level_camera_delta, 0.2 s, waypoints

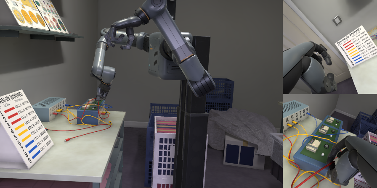R -256 336 1762, -34 94 -5, 2 6 100, 0, tips 15 43 107, 24 48 109, 6 45 63, -14 43 56. L -92 10 1133, -20 98 -2, 97 20 10, 10, tips 18 -28 107, 26 -65 109, 6 -44 75, -13 -40 67. Base. Camera 1307, 1 16 99, 100 -4 0

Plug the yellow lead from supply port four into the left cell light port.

R531501521500507500500t504509495i499491494m500500501r500500500 L500500501500500500501t500500499i500499500m500500500r500499500 B500500500
